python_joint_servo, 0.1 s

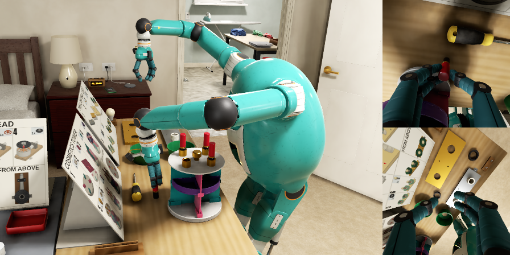R joints 119 93 -93 97 -69 95 -5, 444 -397 1099, 0 1 -100, -84 -54 -1, 30, tips 0 -24 145, 12 23 146, -12 23 147. L joints 98 56 -91 94 -78 76 -32, 472 174 877, -14 -1 -99, 5 -100 0, 7, tips 0 12 145, 12 -16 147, -12 -9 146. Torso joints 462. Base. Camera 624 1288 1524, -22 -90 -37, -97 23 3
right.servo_j([2.082, 1.630, -1.616, 1.695, -1.203, 1.658, -0.080])
right.gripper.move(0.030)
right.move_thumb(0.000, -0.024, 0.145)
right.move_index(0.012, 0.023, 0.146)
right.move_middle(-0.012, 0.023, 0.147)
left.servo_j([1.708, 0.983, -1.587, 1.637, -1.356, 1.332, -0.557])
left.gripper.move(0.007)
left.move_thumb(0.000, 0.012, 0.145)
left.move_index(0.012, -0.016, 0.147)
left.move_middle(-0.012, -0.009, 0.146)
torso.move(0.462)
base.move(0.000, 0.000, 0.000)

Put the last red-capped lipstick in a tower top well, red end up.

right.move_thumb(0.000, -0.025, 0.145)
right.move_index(0.012, 0.024, 0.146)
right.move_middle(-0.012, 0.024, 0.147)
left.servo_j([1.761, 1.016, -1.554, 1.658, -1.311, 1.396, -0.554])
left.gripper.move(0.000)
left.move_thumb(0.000, -0.006, 0.136)
left.move_index(0.012, 0.003, 0.139)
left.move_middle(-0.012, 0.005, 0.139)
